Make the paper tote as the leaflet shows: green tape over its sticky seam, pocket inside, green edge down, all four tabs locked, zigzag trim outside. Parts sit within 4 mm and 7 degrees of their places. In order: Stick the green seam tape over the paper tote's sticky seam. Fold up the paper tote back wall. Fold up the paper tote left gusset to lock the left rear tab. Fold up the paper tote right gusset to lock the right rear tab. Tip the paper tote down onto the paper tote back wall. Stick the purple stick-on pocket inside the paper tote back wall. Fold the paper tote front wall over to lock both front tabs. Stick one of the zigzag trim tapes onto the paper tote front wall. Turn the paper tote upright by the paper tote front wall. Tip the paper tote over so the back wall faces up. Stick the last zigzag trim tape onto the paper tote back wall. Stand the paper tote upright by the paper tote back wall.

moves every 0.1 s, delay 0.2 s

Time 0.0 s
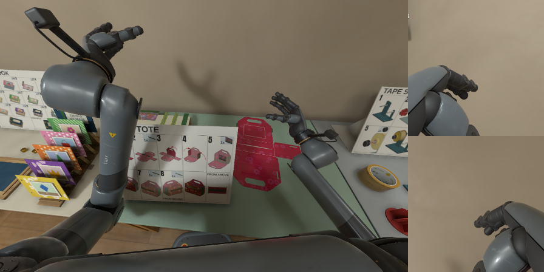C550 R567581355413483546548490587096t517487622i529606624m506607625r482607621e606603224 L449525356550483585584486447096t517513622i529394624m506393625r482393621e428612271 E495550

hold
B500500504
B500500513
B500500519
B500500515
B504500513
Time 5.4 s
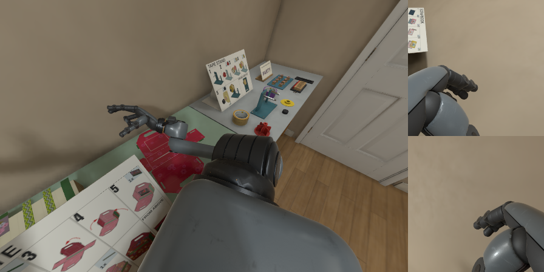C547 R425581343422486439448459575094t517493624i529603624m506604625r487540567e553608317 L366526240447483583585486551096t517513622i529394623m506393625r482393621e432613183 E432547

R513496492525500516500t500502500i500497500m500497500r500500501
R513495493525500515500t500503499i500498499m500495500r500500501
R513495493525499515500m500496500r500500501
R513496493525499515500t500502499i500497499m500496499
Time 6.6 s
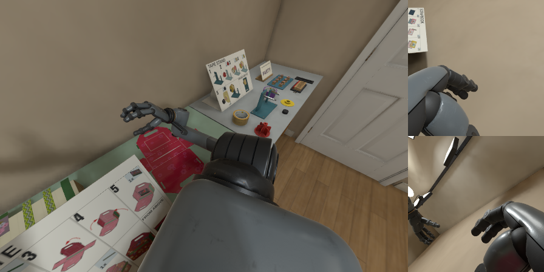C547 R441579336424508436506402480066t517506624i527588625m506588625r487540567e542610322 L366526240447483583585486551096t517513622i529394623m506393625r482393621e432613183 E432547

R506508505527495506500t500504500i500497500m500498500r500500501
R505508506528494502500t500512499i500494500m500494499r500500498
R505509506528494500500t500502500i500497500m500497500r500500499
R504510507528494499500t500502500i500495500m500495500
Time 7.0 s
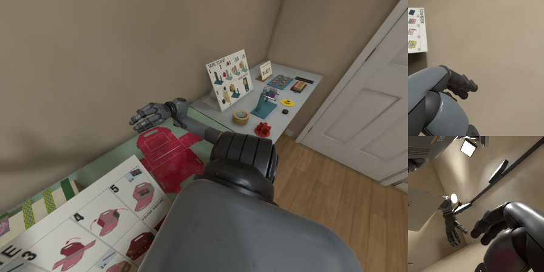C547 R445583337424521439522420444056t517511624i527583625m506584625r487540567e539606330 L366526240447483583585486551096t517513622i529394623m506393625r482393621e432613183 E432547

R504512508529493499500m500496500r500500501
R504513509529493499500t500509499i500496500r500500499
R503514510528494499500t500499500i500499500m500500501r500500501
R502516511528494500500t500503500i500495500m500496500
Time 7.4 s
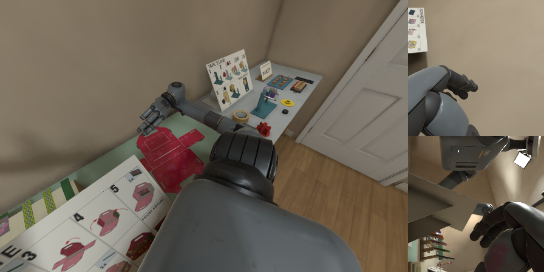C547 R447588341429546447529451418046t517516623i526578625m506579624r487540566e539595340 L366526240447483583585486551096t517513622i529394623m506393625r482393621e432613183 E432547

R502518511529494500500m500495500
R502519512529494500500t500503500i500495500m500495500
R502519513528494500500t500503500i500497500m500495500
R501520513528494499500t500503500i500496500m500495500
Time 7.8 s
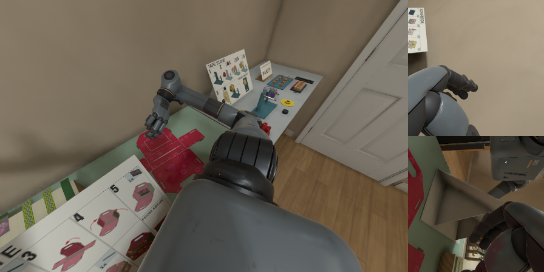C547 R448596346433566466537490408038t517519623i526574625m506575624r487540567e540586345 L366526240447483583585486551096t517513622i529394623m506393625r482393621e432613183 E432547

R501521512529494499500t500503500m500496500
R502521512529494500500t500503500i500495500m500495500
R502520513528494500500t500503500
R502521513528494500500t500504500i500496500m500495500
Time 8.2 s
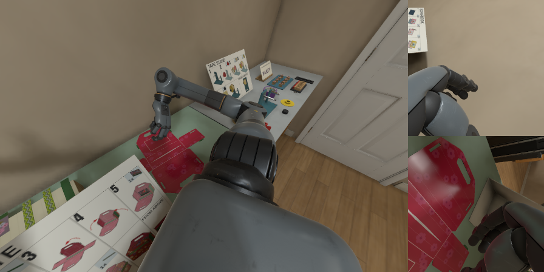C547 R449606353436576491546529416030t517523623i526569625m506569624r487540567e543578347 L366526240447483583585486551096t517513622i529394623m506393625r482393621e432613183 E432547

R502522512528494500500i500497500m500497500
R502522512528494500500t499504500i500496500m500496500
R502522513528494500500t499504500
R502520511525495500500t500504500
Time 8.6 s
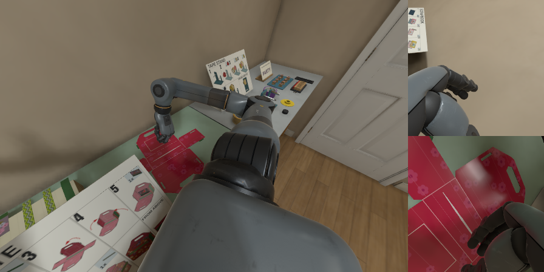C547 R449615360435574518553561441021t517527623i525564625m506564625r487540567e548572347 L366526240447483583585486551096t517513622i529394623m506393625r482393621e432613183 E432547

R501511506514497500500t501503499i500498499m500498499
Rt501509497i500494498m500495498r500500497
Rt500501500i500500501m500500501r500500499
Rt500503500i500499500m500499500
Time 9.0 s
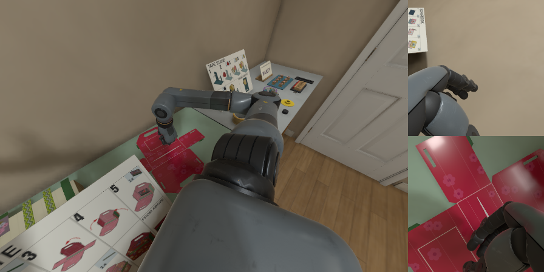C547 R450623365433564537556577468014t517531623i525561624m506561624r487540567e551569347 L366526240447483583585486551096t517513622i529394623m506393625r482393621e432613183 E432547

R500503499500501500500t501509498i500496499m500496498r500500498
R498513498500502500500t500498501i500502500m500502500r500500501
R496522498500503500500m500503501
R495523502
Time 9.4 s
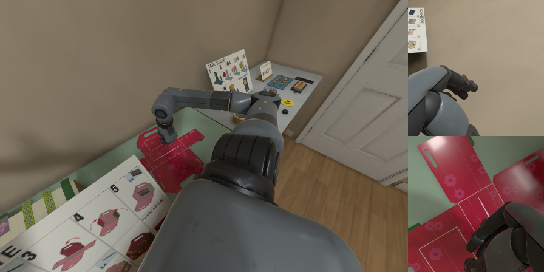C547 R450623365433564538556577468005t518537622i524558624m506558623r487540565e551569347 L366526240447483583585486551096t517513622i529394623m506393625r482393621e432613183 E432547

R495519504
R497510502
hold
hold
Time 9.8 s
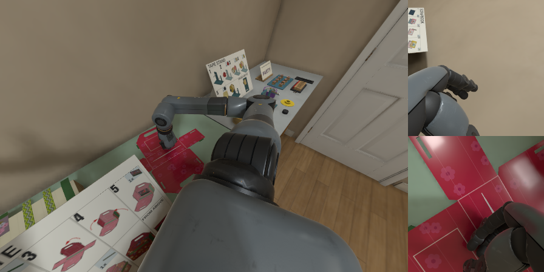C547 R448633365434564539555577467012t517533623i525561624m506561624r487540566e548572347 L366526240447483583585486551096t517513622i529394623m506393625r482393621e432613183 E432547

hold
hold
R500501500
R500502500
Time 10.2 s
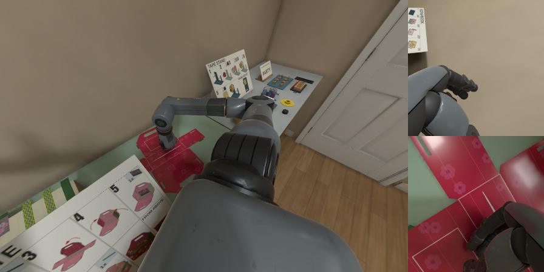C547 R447633366434564539555577467012t517532623i525561624m506561624r487540566e548573347 L366526240447483583585486551096t517513622i529394623m506393625r482393621e432613183 E432547

R500502500
R500503500
hold
Rm500503501
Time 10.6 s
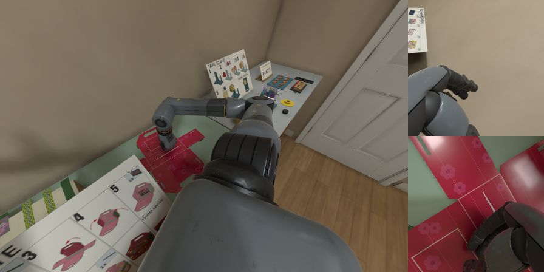C547 R447634366434564539555577467012t517532623i525561624m506560624r487540566e548573347 L366526240447483583585486551096t517513622i529394623m506393625r482393621e432613183 E432547

R506502503500503500500
R516502506500507500500m500504502
R522502507500510500500m500505502
R524502508501510500500m500506502
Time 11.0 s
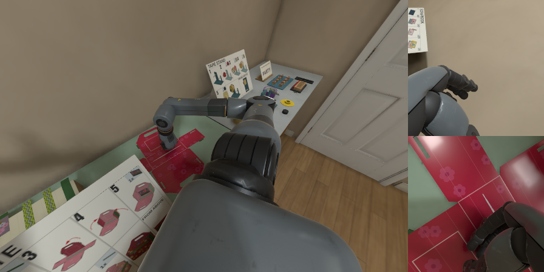C547 R449634366436564541554577465011t517532623i525561624m506558623r487540566e549573347 L366526240447483583585486551096t517513622i529394623m506393625r482393621e432613183 E432547

R525502507501510499500
R525503506500511499500m500507502 L500500501
R525503505500511500500
R525503504500510500500m500508503
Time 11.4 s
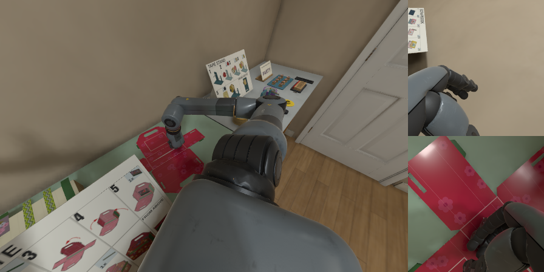C547 R460634370443564551548577457011t517532623i525561624m506558624r487540566e555570344 L366526240447483583585486551096t517513622i529394623m506393625r482393621e432613183 E432547

R526503503500510499500m500509503
R526503502500510499500
R526503501500510499500m500510503
R526503500501510499500
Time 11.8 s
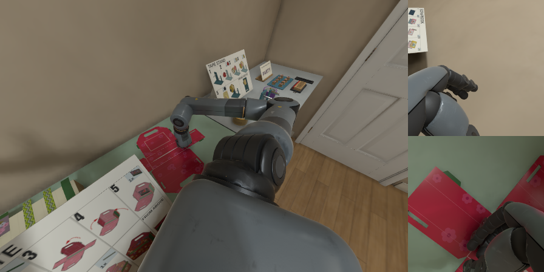C547 R470634371451564559541577450011t517532623i525561624m506558624r487540566e563569340 L366526240447483583585486551096t517513622i529394623m506393625r482393621e432613183 E432547

R526503499501511499500m500511503
R526503499500511499500
R525503498500510499500m500512503
R526503497500510499500
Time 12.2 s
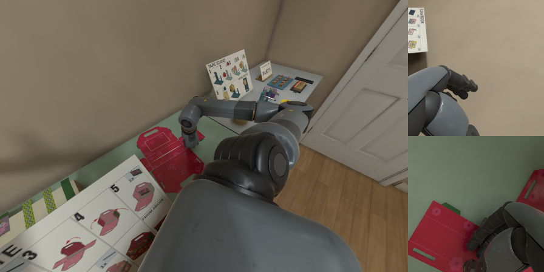C547 R481634371461564566532577445011t517532623i525561624m506559624r487540566e570569334 L366526240447483583585486551096t517513622i529394623m506393625r482393621e432613183 E432547

R526503495500510499500
R525503495501510500500m500510503
R525503494501511499500
R525503494500511499500
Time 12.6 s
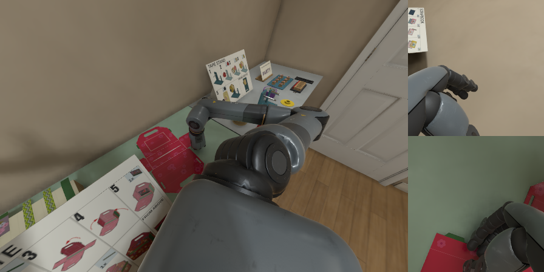C547 R492634370471564571524577440013t517532623i525561624m506562625r487540566e576569327 L366526240447483583585486551096t517513622i529394623m506393625r482393621e432613183 E432547

R518503496500507499500m500509503
R509503498
hold
hold
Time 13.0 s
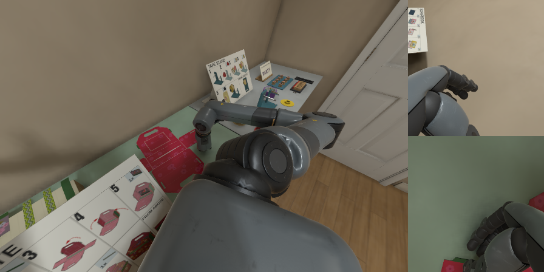C547 R500634368479564574516577438013t517532623i525561624m506562625r487540566e581569320 L366526240447483583585486551096t517513622i529394623m506393625r482393621e432613183 E432547

R502490500m500508502e501509494
R502477498t500497500i500503500m500512502e501520487
R503467491t500495500i500505500m500504499e502523482
R504465485m500498498e503513485
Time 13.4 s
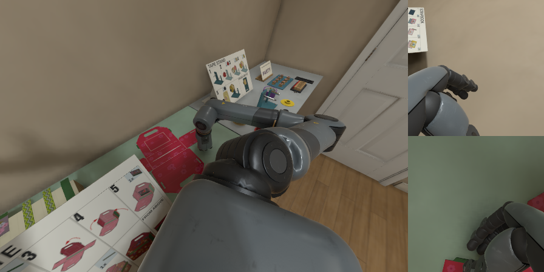C547 R501631367480565574517576438016t517532623i525562624m506569627r487540566e582570318 L366526240447483583585486551096t517513622i529394623m506393625r482393621e432613183 E432547

R503478489m500495498
R501493496
hold
hold
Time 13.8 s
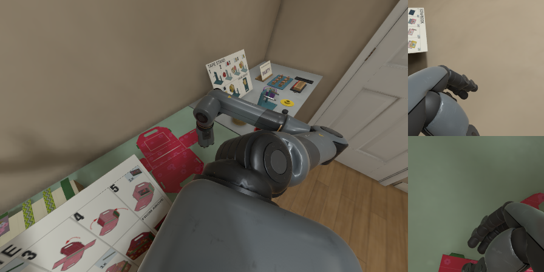C547 R502619363480564574517577438023t517528623i525566625m506568625r487540566e583576312 L366526240447483583585486551096t517513622i529394623m506393625r482393621e432613184 E432547

R481496492494490501500t500497500i500503500m500502500
R461491483488481503500
R454490482486478503500t500492500i501508500m500508500
R454491483486477503500t500497500i500502500m500502500
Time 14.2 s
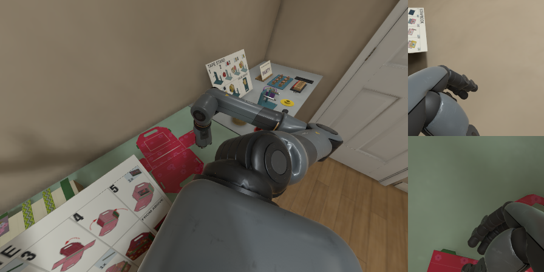C547 R495618360472568567522573435025t517526623i525568625m506568625r487540566e581576315 L366526240447483583585486551096t517513622i529394623m506393625r482393621e432613183 E432547

R454492484486477503500t500494500i501506500m500506500
R454492484486476503500t500498500i500502500m500502500
R453493486485476503500t500493500i501507500m500507500
R451496489486475504500t500498500i500501500m500501500
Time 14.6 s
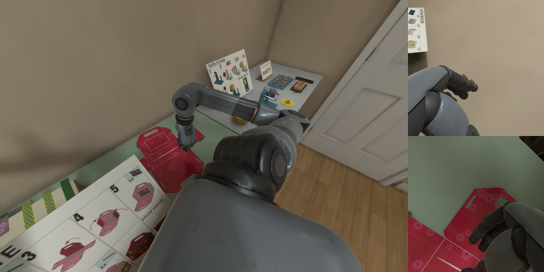C547 R474615351450578538543560432037t517520623i526574625m506574625r487540566e569576331 L366526240447483583585486551096t517513622i529394623m506393625r482393621e432613183 E432547

R455499492491474503500t500493500i501506500m500506499
R459500494497473503500t500498500i500501500m500501499e460497522
R463501497503473504500t500493500i501507500m500507500
R465502498507472504500t500498500i500502500m500502500
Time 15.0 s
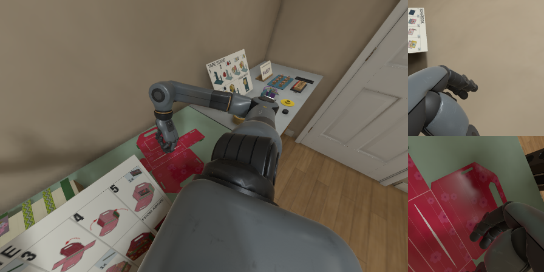C547 R454613345440580502566551445048t517515624i526579625m506579624r487540566e550573346 L366526240447483583585486551096t517513622i529394623m506393625r482393621e432613183 E432547

R465503500508472504500t500493500i501507500m500507500 L500500499
R465504502508473504500t500498500i500501500m500502500
R466505503508472504500t500493500i501506500m500506500
R466505504509472504500t500498500i500502500m500502500
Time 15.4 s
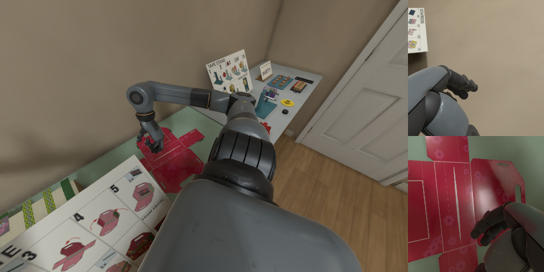C547 R437614344439577484579558481058t517509624i527584625m506584624r487540566e533572353 L366526240447483583585486551096t517513622i529394623m506393625r482393621e432613183 E432547

R466506504509472504500t500493500i501507500m500507500
R466506504508472504500t500498500i500502500m500502500
R465506504508472504500t500493500i501507500m500507500
R468505504508475504500t500489500i501510500m500510500
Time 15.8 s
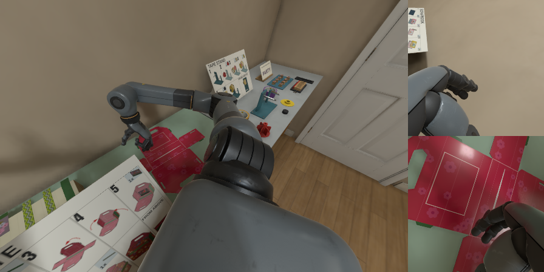C547 R423617345446578468575562523069t517504624i527590625m506590625r487540566e518574354 L366526240447483583585486551096t517513622i529394623m506393625r482393621e432613183 E432547

R480503502505485502500t500486499i501513499m500514500
R494501500502495501500
hold
hold
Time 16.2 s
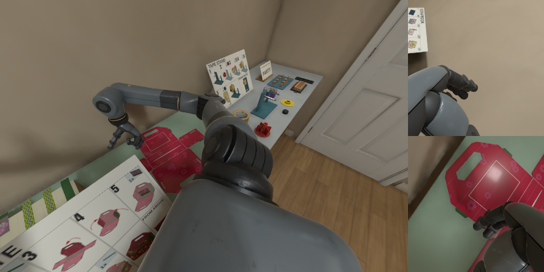C547 R412619346454579459562561549094t516491623i529602624m506602625r487540566e506574354 L366526240447483583585486551096t517513622i529394623m506393625r482393621e433613183 E432547

Ri500501500
hold
hold
hold
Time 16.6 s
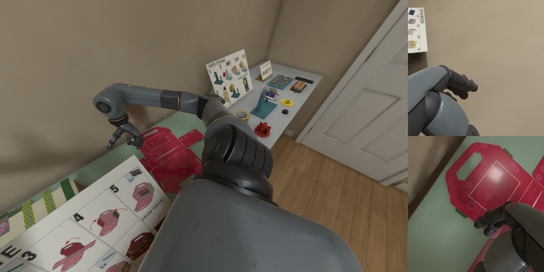C547 R412619346454579460561561550096t516489622i529605624m506605625r487540566e506574354 L366526240447483583585486551096t517513622i529394623m506393625r482393621e432613183 E432547

R499509498498500498500
R497519495496500497500e493512495
R496522495497500498500e494513495
R497519497e498509496
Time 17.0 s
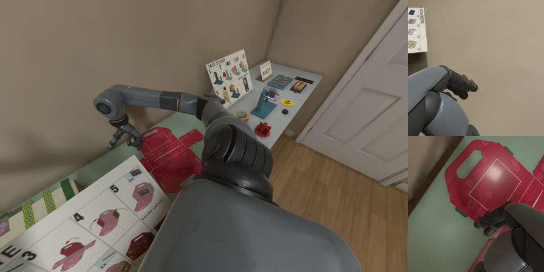C547 R411622346455579458562561548096t516489622i529605624m506605625r487540566e505575354 L366526240447483583585486551096t517513622i529394623m506393625r482393621e432613183 E432547

R499510498
hold
hold
R500500500
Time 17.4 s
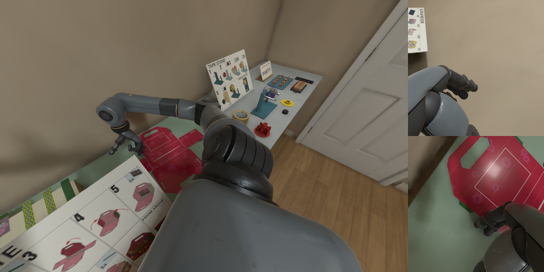C547 R411628344456579457563561547096t516489622i529605624m506605625r487540566e504579352 L366526240447483583585486551096t517513622i529394623m506393625r482393621e432613183 E432547

hold
R500501500
R501502500
hold
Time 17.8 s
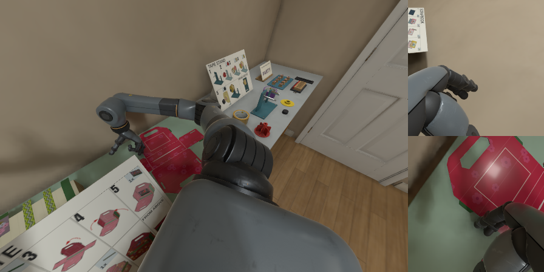C547 R411628344456579457563561547096t516489622i529605624m506605625r487540566e504579352 L366526240447483583585486551096t517513622i529394623m506393625r482393621e433613183 E432547

R500502500
hold
R500502500
hold
R500503500
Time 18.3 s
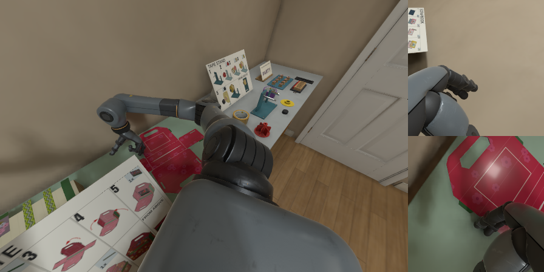C547 R411629344456579457563561547096t516489622i529604624m506605625r487540566e504579352 L366526240447483583585486551096t517513622i529394623m506393625r482393621e432613183 E432547

R503502502
R507502506499500500500
R511502511499503500500
R514502514499506500500i500503499
R516502517499508500500i500504499
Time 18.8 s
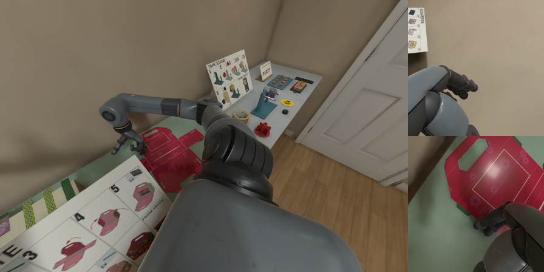C547 R413629346456579457564561547096t516489622i529602625m506604625r487540566e505579352 L366526240447483583585486551096t517513622i529394623m506393625r482393621e433613183 E432547

R516502518499508500500i501505498
R516502518500508500500m500502500 L500500501
R516502517500509500500i501506498
R517502515500508500500i501507498
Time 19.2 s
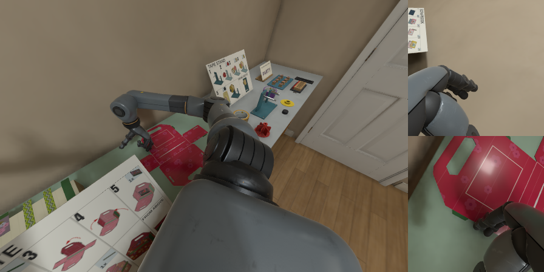C547 R419629353451579462568562539096t516489622i529601625m506604625r487540566e512577353 L366526240447483583585486551096t517513622i529394623m506393625r482393621e432613183 E432547

R518502516500508500500i501508497
R518503516499508500500
R516503514499508500500i501507497m500503499
R511503509
